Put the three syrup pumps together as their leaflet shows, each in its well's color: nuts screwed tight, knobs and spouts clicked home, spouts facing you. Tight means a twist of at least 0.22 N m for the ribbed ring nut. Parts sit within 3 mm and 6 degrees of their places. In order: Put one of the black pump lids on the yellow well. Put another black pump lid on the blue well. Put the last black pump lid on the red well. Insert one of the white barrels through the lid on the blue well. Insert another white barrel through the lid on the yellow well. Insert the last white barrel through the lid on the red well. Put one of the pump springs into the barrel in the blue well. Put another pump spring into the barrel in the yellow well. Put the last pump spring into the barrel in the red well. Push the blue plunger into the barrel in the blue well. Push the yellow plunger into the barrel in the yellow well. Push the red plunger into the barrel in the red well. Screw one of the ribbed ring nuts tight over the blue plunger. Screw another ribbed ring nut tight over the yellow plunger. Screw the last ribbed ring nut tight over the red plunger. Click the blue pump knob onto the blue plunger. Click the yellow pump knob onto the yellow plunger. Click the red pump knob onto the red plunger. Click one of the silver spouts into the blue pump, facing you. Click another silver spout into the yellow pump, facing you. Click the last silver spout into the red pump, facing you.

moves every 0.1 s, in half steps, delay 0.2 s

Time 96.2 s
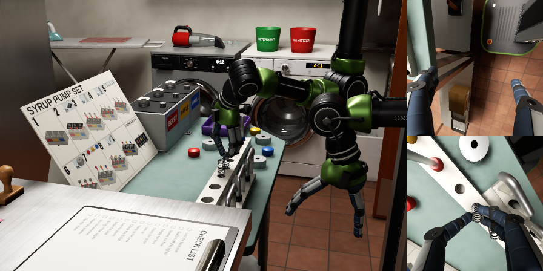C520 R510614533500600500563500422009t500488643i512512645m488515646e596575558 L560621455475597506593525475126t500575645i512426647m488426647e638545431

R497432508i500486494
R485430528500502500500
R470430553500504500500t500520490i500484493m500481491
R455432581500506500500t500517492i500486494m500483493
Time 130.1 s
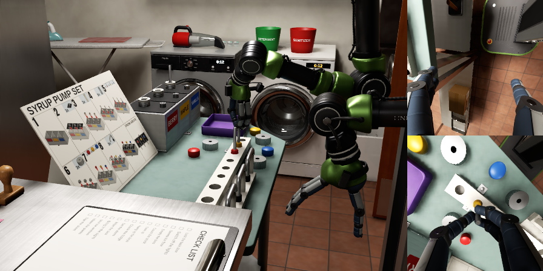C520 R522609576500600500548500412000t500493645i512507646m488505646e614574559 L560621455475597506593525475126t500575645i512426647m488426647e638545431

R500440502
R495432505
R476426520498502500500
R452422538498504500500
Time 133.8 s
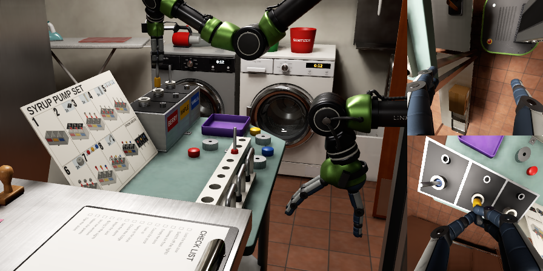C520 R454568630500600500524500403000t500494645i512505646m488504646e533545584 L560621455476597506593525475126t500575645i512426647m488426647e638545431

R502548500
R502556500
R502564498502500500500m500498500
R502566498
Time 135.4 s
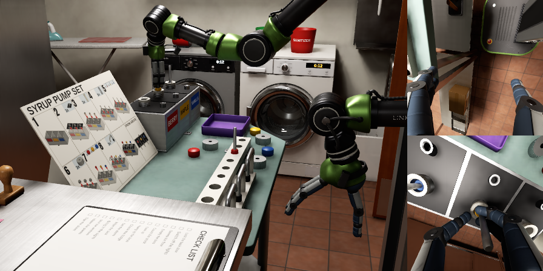C520 R454587631500600500524500403014t500481646i512513646m488512645e537549583 L560621455476597506594525475126t500575645i512426647m488426647e638545431

R502398498i500502500m500503500
R502414500i500498500m500497500
R502442500i500496500
hold
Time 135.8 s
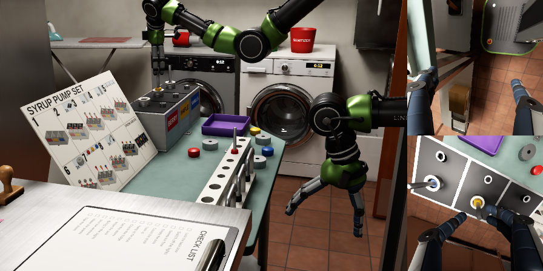C520 R454573630500600500524500403033t500476646i512526647m488527647e534547583 L560621455475597506593525475126t500575645i512426647m488426647e638545431

hold
hold
hold
hold
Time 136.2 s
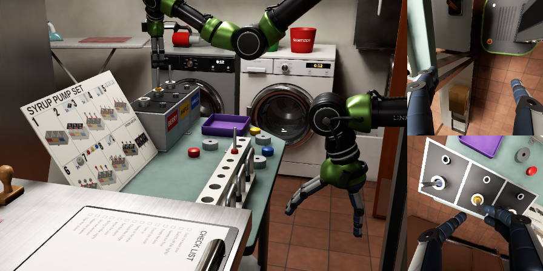C520 R454567630500600500524500403030t500476646i512523647m488523646e533545584 L560621455476597506593525475126t500575645i512426647m488426647e638545431

R505498483
R508500469
R510504455
R513508453
R510516465498500500500
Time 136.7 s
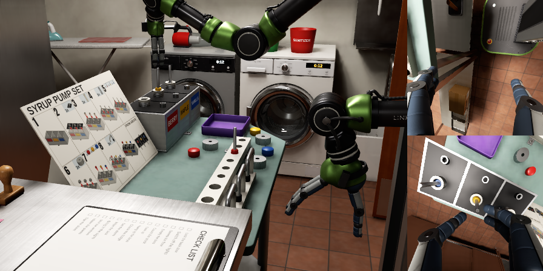C520 R454567629500600500524500403030t500476646i512523647m488523646e533545583 L560621455476597506593525475126t500575645i512426647m488426647e638545431

R506524479
R503530492
R502532500
R504540503
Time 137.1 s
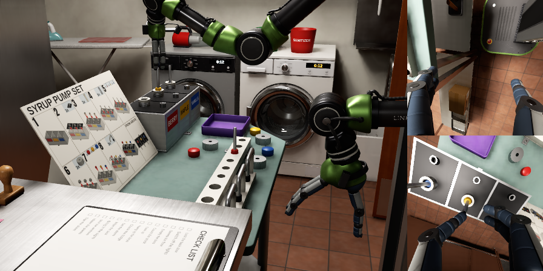C520 R455569623500600500524500403030t500476646i512523647m488523646e535548580 L560621455476597506593525475126t500575645i512426647m488426647e638545431

R504544503
Rt500498501
R504528501t500497501
hold
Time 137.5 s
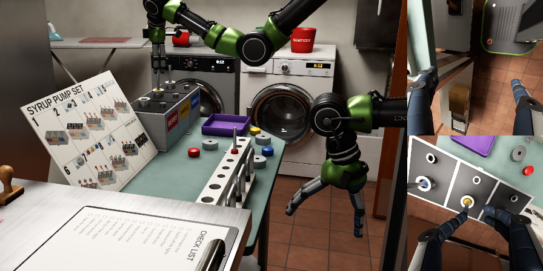C520 R455572623499600501524501403028t500478645i512523647m488523646e536549580 L560621455475597506593525475126t500575645i512426647m488426647e638545431

Rt500496502
hold
Rt500496502
R504514501t500495503
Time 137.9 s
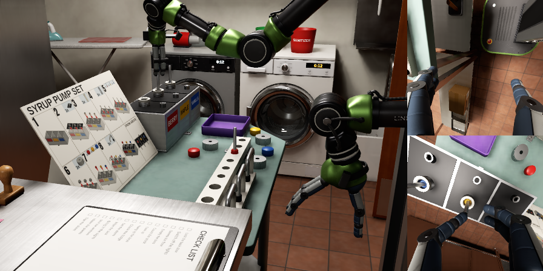C520 R455574623499600501524501403028t500477644i512523647m488523646e536549580 L560621455475597506593525475126t500575645i512426647m488426647e638545431

R504502501
R507486497
R519478485
R537476466498498500500t500497501
R562480438500496500500t500500499
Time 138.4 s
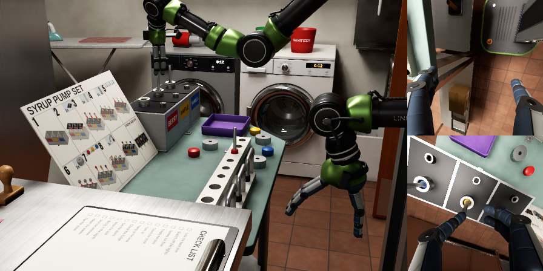C520 R456573623500600500524500403031t500474647i512523647m488523646e536549580 L560621455475597506593525475126t500575645i512426647m488426647e638545431

R587492414500494500500t500508499i500495500m500496500
R602504399500492500500t500509499m500495500
R607514393500492500500t500507499i500495500m500495500
R609522392498490500500t500506498i500496499m500497499
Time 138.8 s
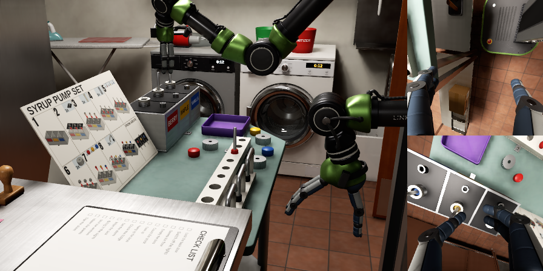C520 R465571613500600500526500403027t500477646i512521647m488521646e541555576 L560621455476597506593525475126t500575645i512426647m488426647e638545431

R609528392498488498500t500501499i500498500m500498500
R609536394498484498500
R609542394500482498500
R608548396500480498500
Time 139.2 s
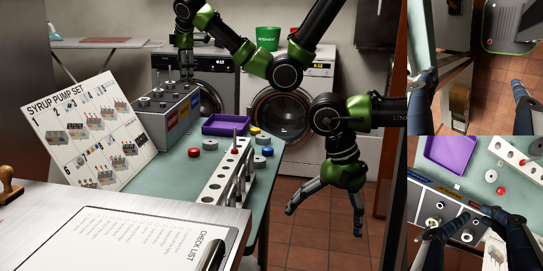C520 R481574597499600500531500405017t500483645i512517647m488518646e556565568 L560621455476597506593525475126t500575645i512426647m488426647e638545431

R606552397500480500500
R605558401498484500500
R603562403498486500500
R599568404498488498500
